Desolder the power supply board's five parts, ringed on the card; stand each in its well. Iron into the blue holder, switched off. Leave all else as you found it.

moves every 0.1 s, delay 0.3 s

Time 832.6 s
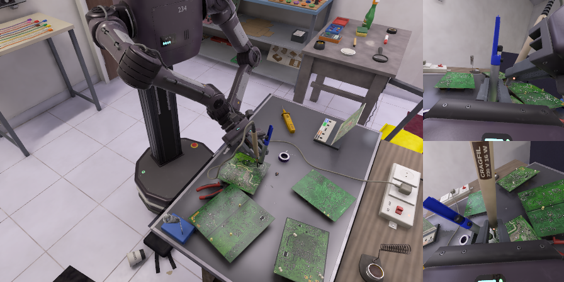C544 R539677412565554447427526437017e450586406 L547682419539491408408489462018e540646540

hold
hold
hold
hold
hold
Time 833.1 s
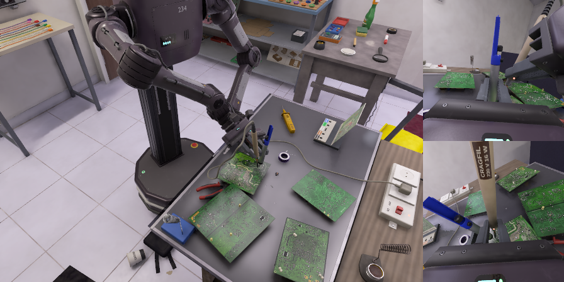C544 R539677412565554447427526437017e450586406 L547682419539491408408489462018e540646540

hold
hold
hold
hold
hold
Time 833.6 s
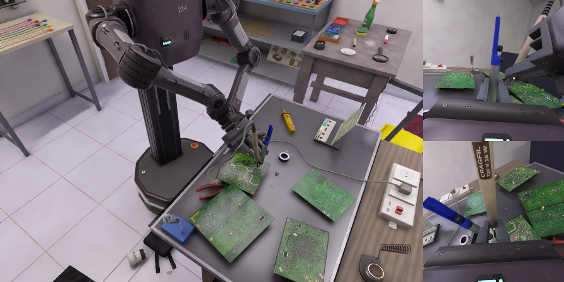C544 R539677412565554447427526437017e450586406 L547682419539491408408489462018e540646540

hold
hold
hold
hold
hold
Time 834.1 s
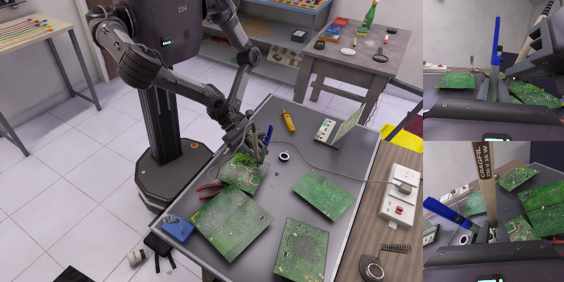C544 R539677412565554447427526437017e450586406 L547682419539491408408489462018e540646540

hold
hold
hold
hold
hold
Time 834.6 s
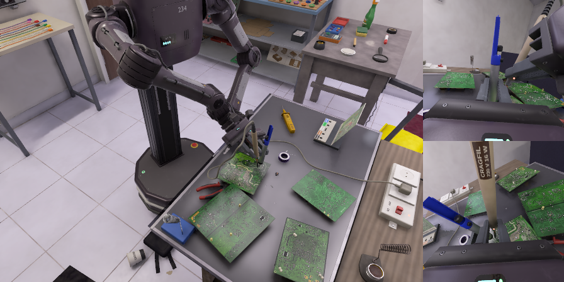C544 R539677412565554447427526437017e450586406 L547682419539491408408489462018e540646540

hold
hold
hold
hold
hold
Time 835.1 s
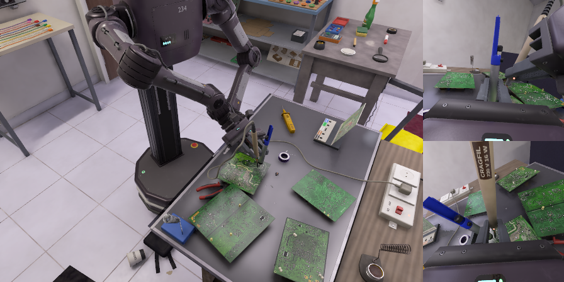C544 R539677412565554447427526437017e450586406 L547682419539491408408489462018e540646540

hold
hold
hold
hold
hold
